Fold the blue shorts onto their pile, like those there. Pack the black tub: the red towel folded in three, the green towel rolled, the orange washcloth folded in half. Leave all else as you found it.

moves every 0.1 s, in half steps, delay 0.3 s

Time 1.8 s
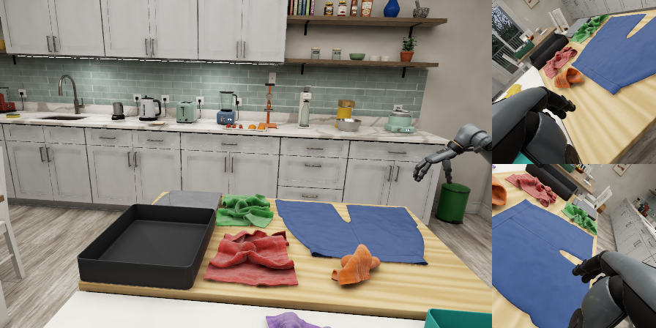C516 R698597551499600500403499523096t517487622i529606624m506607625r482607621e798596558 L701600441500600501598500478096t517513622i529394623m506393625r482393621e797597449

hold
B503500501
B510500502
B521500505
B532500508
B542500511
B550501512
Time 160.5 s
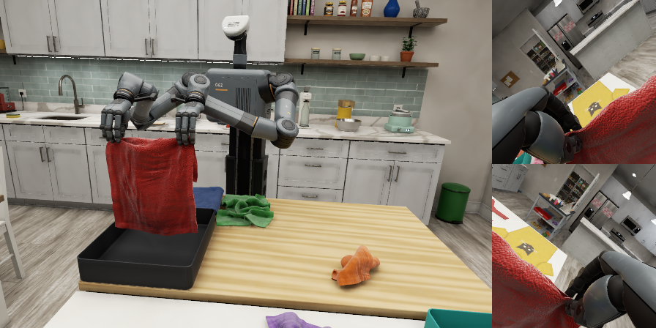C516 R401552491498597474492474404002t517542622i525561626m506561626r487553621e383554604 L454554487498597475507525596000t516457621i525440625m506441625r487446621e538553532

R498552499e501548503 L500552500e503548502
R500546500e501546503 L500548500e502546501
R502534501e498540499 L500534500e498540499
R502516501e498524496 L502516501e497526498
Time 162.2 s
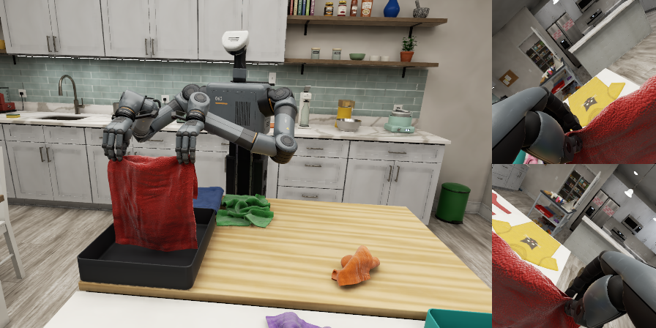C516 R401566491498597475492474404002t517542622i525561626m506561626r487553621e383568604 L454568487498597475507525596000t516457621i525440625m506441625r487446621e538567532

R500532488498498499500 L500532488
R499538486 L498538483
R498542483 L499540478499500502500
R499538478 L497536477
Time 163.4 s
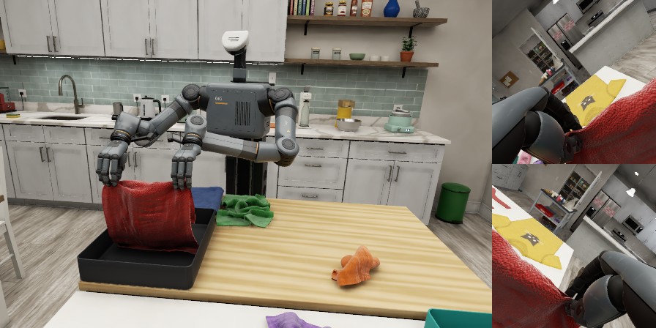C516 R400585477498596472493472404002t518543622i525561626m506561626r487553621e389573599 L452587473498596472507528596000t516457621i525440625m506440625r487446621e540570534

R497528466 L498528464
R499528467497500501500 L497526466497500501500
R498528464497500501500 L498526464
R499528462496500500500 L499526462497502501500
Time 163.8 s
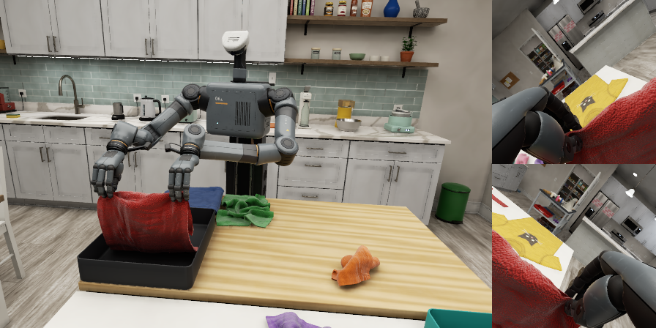C516 R400592469498596471493471405002t518543622i525561626m506561626r487553621e393573594 L452594465498596471507529595000t516457621i525440625m506440625r487446621e539569534

R497526461 L497526461496502500500
R496528463497500501500 L499528462496500500500
R497528466497500501500 L498528464
R497530470496500500500 L498528468497500501500
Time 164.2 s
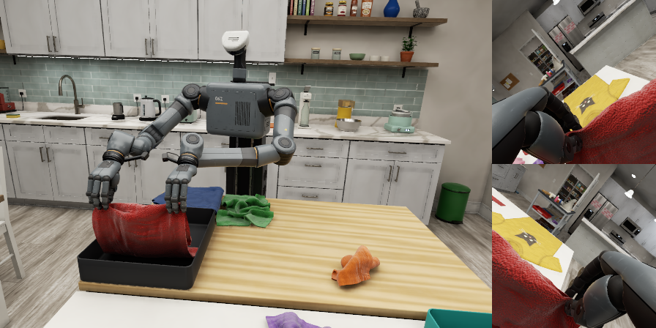C516 R399598461498595469493469405002t518543622i525561626m506561626r487553621e397572588 L451599457498595469508531595000t516457621i525440625m506440625r487446621e536569534

R499532474495500501500 L497530473495500501500
R500534479495500501500 L499534478493500500500
R499534486493500500500r500499500 L500534484493500500500
R499532490491500499500 L500530488492500502500
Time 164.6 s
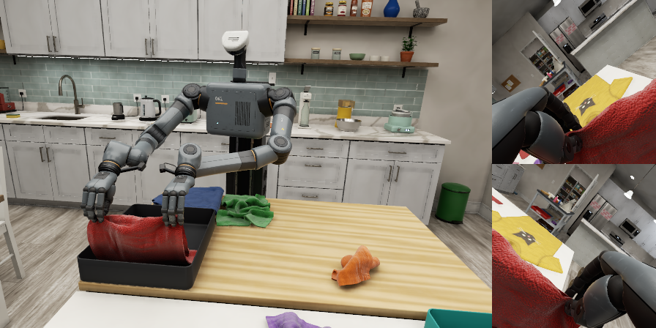C516 R399604454498594467493467406002t518543622i525561626m506561626r487553621e402571582 L451606449498594467508533594000t516457621i525440625m506440625r487446621e533568534

R499524495493500500500 L499524495492500502500e497502501
R500516496495500501500 L499518497
R501508498 L502508497497500501500
hold
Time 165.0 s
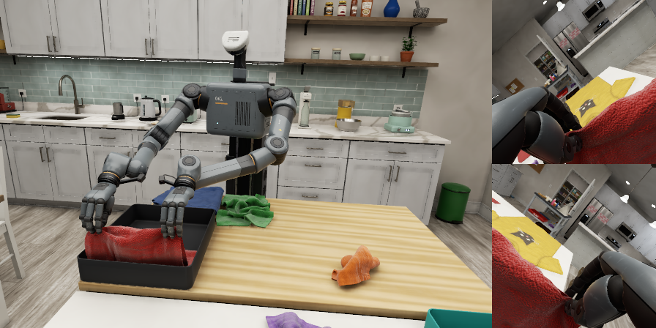C516 R398611451498593462493462408002t518543622i525561626m506561626r487552621e406572581 L450613447497592462507538592000t516456621i525440625m506440625r487446621e531569535

Ri498477490
hold
hold
hold
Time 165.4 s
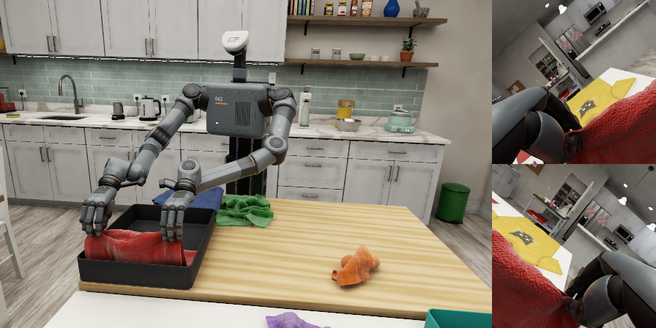C516 R398612451497592461493461408002t518543622i525561626m506561626r487552621e406573581 L450614446497592461507540592000t516456621i525440625m506440625r487446621e531569535

R500500500
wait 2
R501504510497500501500 L501504510498500499500
R501510519496500500500 L501510519497500501500
R500516528496500500500 L503516527495500501500
R501518531493500500500 L502518532
R501522531493500500500 L503522534496500500500
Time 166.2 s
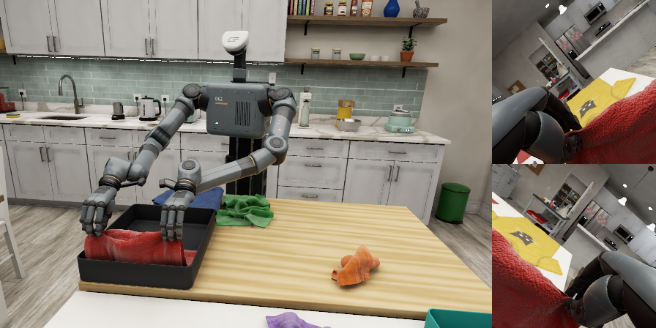C516 R399613452497592460493460409002t518543622i525561626m506561626r487552621e406575583 L451615447497592460507540591000t516456621i525440625m506440625r487446621e532570535

R502524532 L502520532496500500500
R502524532497498501500 L503522530496500500500
R502524529496500500500 L502524529
R502524529 L502526529497500501500
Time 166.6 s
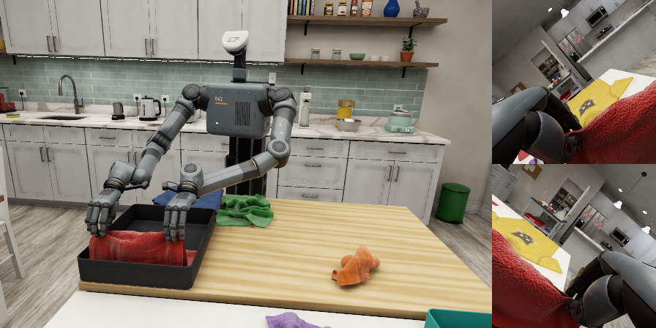C516 R399617458497590456493456410002t518543622i525561626m506561626r487552621e406581591 L451619454497590457507543590000t516456621i525440625m506440625r487446621e535574538

R503526530 L502526529
R503526530497498501500 L503526530
R504526528m500486494 L502526529497500501500
R503526527497500501500 L502526529
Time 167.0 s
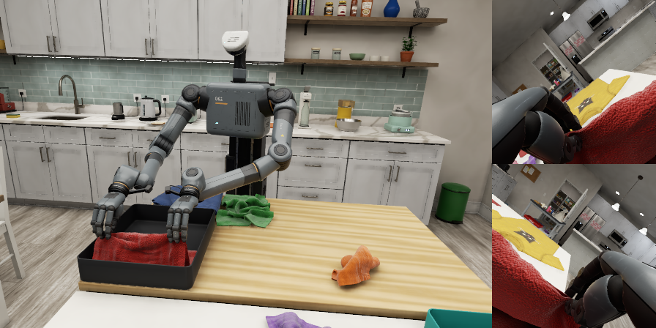C516 R399622464497589454493454411002t518543622i525561626m506561626r487552621e406586597 L452624460496589455507545589000t516456621i525440625m506440625r487446621e537578541

R502524529 L503526527
R503524530 L502526529498500499500e507508509
R503524530498500499500 L502524529
R503526527497500501500 L502524529497500501500
